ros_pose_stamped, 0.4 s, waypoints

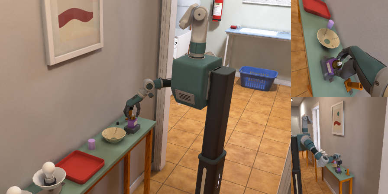R 497 -72 903, 0 0 -100, 55 83 0, 37, tips 15 21 124, 24 73 125, 6 73 125, -10 41 63, -22 40 58. Base. Camera -619 1263 1787, 56 -73 -40, -78 -62 4
pose: {position: {x: 0.4974, y: -0.0723, z: 0.9029}, orientation: {x: -0.288, y: -0.958, z: 0.000, w: 0.002}}
gripper: {position: 0.0374}
thumb: {thumb_x: 0.0151, thumb_y: 0.0206, thumb_z: 0.1245}
index: {index_x: 0.0240, index_y: 0.0729, index_z: 0.1253}
middle: {middle_x: 0.0060, middle_y: 0.0731, middle_z: 0.1254}
ring: {ring_x: -0.0098, ring_y: 0.0408, ring_z: 0.0631}
little: {little_x: -0.0219, little_y: 0.0400, little_z: 0.0579}
base: {forward: 0.0000, left: 0.0000, turn_left: 0.000}

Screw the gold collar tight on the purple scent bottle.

pose: {position: {x: 0.4985, y: -0.0722, z: 0.9034}, orientation: {x: 0.086, y: -0.996, z: -0.005, w: 0.003}}
gripper: {position: 0.0377}
thumb: {thumb_x: 0.0149, thumb_y: 0.0204, thumb_z: 0.1245}
middle: {middle_x: 0.0067, middle_y: 0.0731, middle_z: 0.1254}
ring: {ring_x: -0.0098, ring_y: 0.0406, ring_z: 0.0657}
little: {little_x: -0.0209, little_y: 0.0400, little_z: 0.0589}
